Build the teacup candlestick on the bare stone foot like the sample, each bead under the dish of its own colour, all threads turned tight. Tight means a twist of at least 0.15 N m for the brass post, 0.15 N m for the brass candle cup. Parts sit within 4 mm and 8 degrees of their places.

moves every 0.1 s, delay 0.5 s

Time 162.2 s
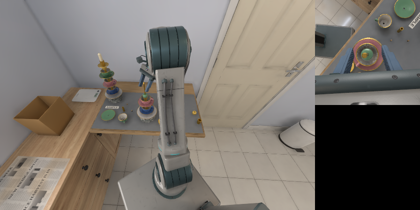C547 R480605382462587468435500576066e507527319 E469548

R450528503500506500500
R453531502500506500500
R455535502500505500500
R457538502500505500500
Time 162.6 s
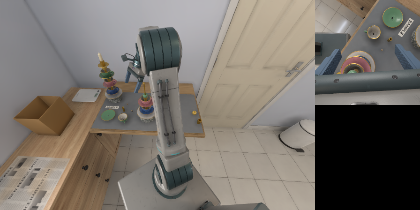C547 R457607383460587472442500581107e500529320 E469548

R459539502501506501500
R461540502501506501500
R461540502500505500500
R462542502500505500500
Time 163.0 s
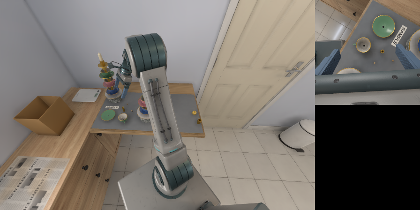C547 R440618384459587474447500585110e494532324 E469548

R467545501500505500500
R475548501501505500500
R485550501501504500500
R493550501
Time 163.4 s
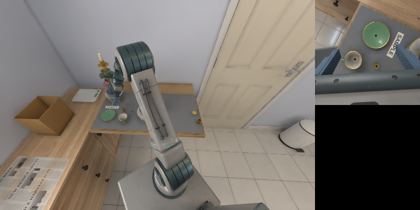C547 R421635386456587477454500589110e482542332 E469548

R499541500500502500500
R501529500
R501514500
hold
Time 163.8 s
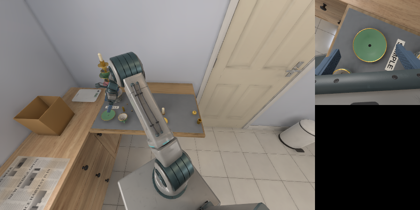C547 R411652386455587480459500591110e476549336 E469548

R500500500
hold
hold
R497508498
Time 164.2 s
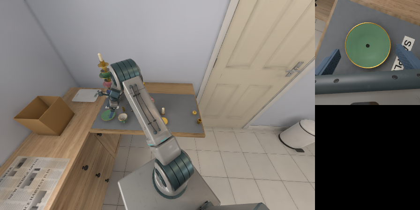C547 R410667386455587481461500592110e472558342 E469548

R495516497
R490520495
R489515495
R492508496
hold
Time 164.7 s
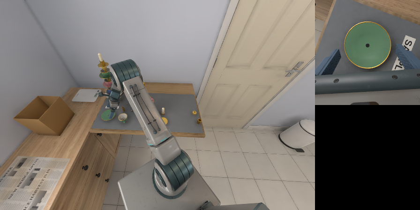C547 R410667386455587481461500592110e472558343 E469548

hold
R500500500500500500485
hold
R500500500
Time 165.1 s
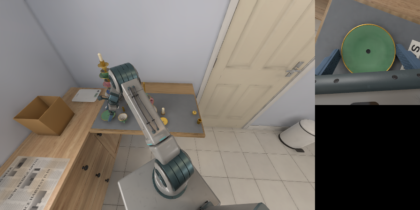C547 R406674384455587481461500592110e470562344 E469548

hold
hold
hold
R501487500
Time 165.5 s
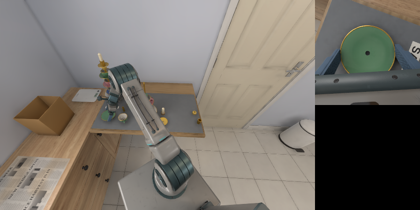C547 R406674384455587481461500592104e469563344 E469548

R502472500
R510457500500498500500
R519452499500496500500
R525449500500496500500
R527448500500496500500
R528449499499495500500
R528449499499495500500
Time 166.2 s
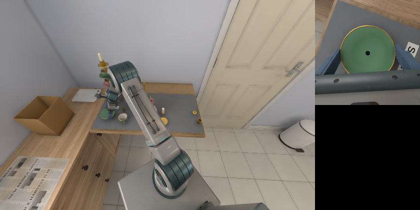C547 R407665384455587481461500592104e471557341 E469548

R527449499499495500500
R527449500500495500500
R527449500500495500500
R528449500500495500500
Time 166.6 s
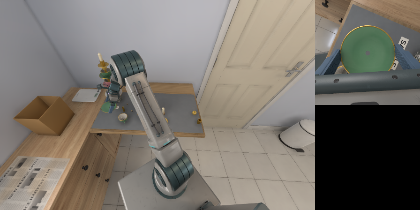C547 R416647384456587479456499590104e477548336 E469548

R529450499500495500500
R530452499500495500500
R534454499499495500500
R538457500499495500500
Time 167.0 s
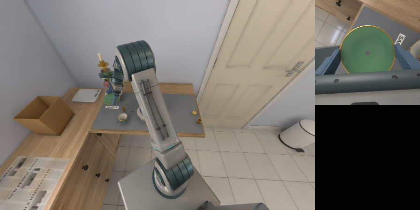C547 R427627384458587476450500587104e486538329 E469548

R544462500500495501500
R547467500500495500500
R550472499500495500500
R552476499500496500500
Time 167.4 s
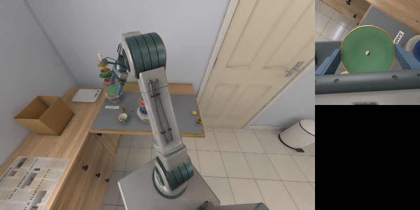C547 R439607383459587473444500583104e493531322 E469548

R552479499500496500500
R550482499500496500500
R538494499500496500500
R526506500
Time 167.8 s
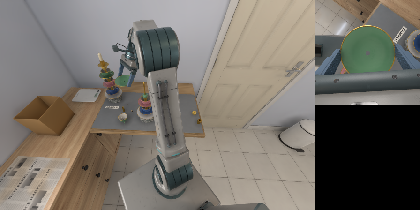C547 R460591383461587470438500579104e502527316 E469548

R513516499
R505519500
R501514500
hold
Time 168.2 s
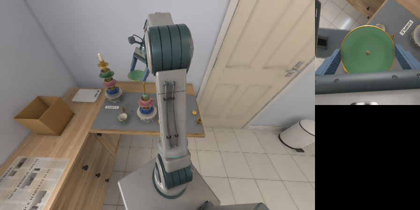C547 R477585382463587469435499576104e507525314 E469548

hold
hold
R499501500
R499503499
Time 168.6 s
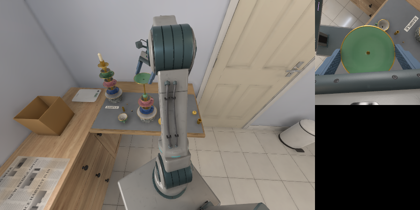C547 R482591382463587468434500575104e509525315 E469548

R499505499
R500506500
R500506500
R500506500
R500504499
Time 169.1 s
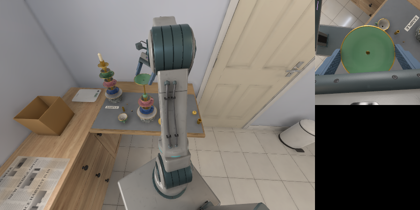C547 R482592382463587468434500575104e509525315 E469548

hold
hold
hold
R501512501
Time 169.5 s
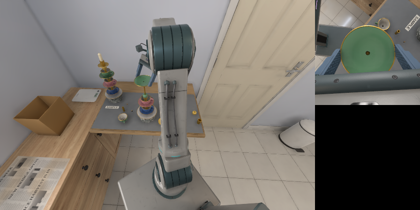C547 R482594382463587468434500575104e508525315 E469548

R501524501
R501534501
R500535500
R500533500
R500529500
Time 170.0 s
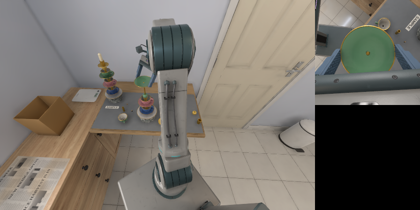C547 R482595382463587468434499575104e508525315 E469548

R501521500
R501514500
R500506500
R500503500500500499510
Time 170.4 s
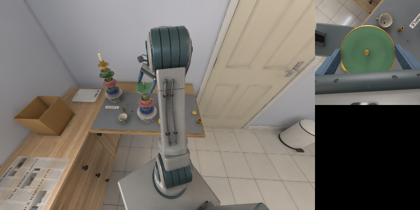C547 R482608382463587468434500575104e508527319 E469548

hold
hold
hold
hold
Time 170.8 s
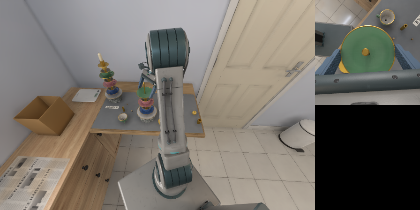C547 R482616382463587468434499575104e507528322 E469548

hold
R498486500
R493474499500498500488
R480473496500491501500
R466483493500484501481
R457492492499480500500
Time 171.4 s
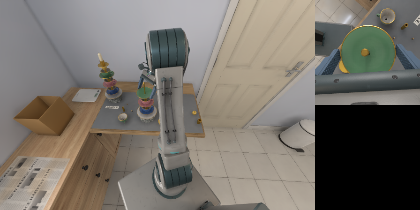C547 R482616382464587468434500575110e507529322 E469548

R455497491500480500495
R457504490500480500500
R460511491500479500500
R462520492499479500500
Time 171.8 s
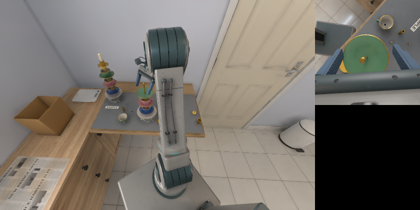C547 R477608381465587465428499570087e506528320 E469548

R464527493500480500500
R467532493500480500500
R469535494500480501500
R474540495500481501500
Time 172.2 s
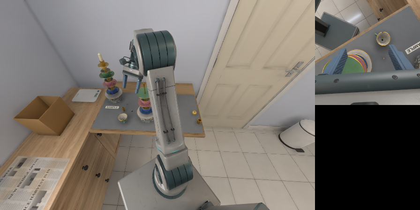C547 R460608378477587457412500547082e500530323 E469548

R480546496500484500500
R489552497500487500500
R495557499500489500500
R500558500501490500500
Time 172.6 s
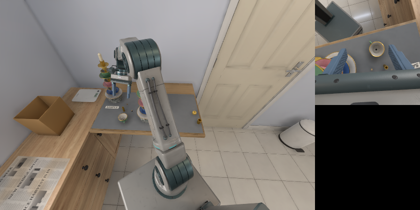C547 R446619375491587452402501520082e490537330 E469548

R502555500501491500500
R501544499500493500500
R501532499500495500500
R501516500
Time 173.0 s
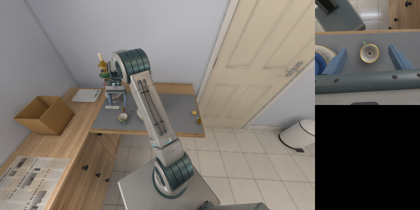C547 R439638374501587450400500498082e482546337 E469548

R501506500
hold
hold
R500499500
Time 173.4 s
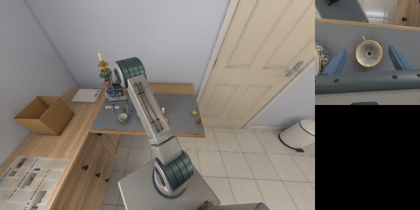C547 R439659374507587450401500486082e476558344 E469548

hold
hold
R500499500
hold
hold
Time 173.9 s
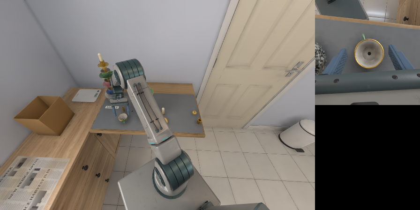C547 R439661374507587451401500485082e475559345 E469548

hold
R499509501
R498517501501499501500
R499521501
R500517501
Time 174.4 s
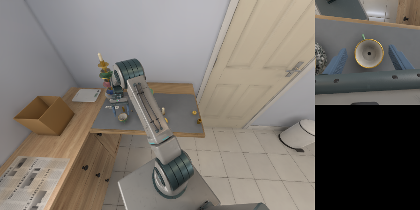C547 R439660374507587451401500486082e475558345 E469548

R500511500
hold
R500500500
R501500500500501500475
hold
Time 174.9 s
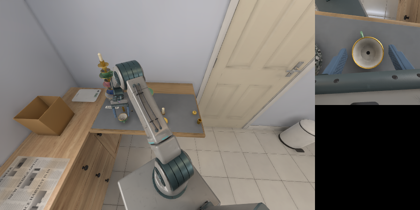C547 R439665374507587452401499485082e475561346 E469548

R500500500
hold
hold
hold
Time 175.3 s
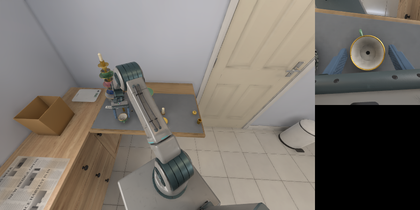C547 R438668374507587452401499485082e474563347 E469548

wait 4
R500486500500497500500
R500471500500495500500
R500454500500492500500
R501446500500491500500
R501441501500490500500
R501440501500490500500
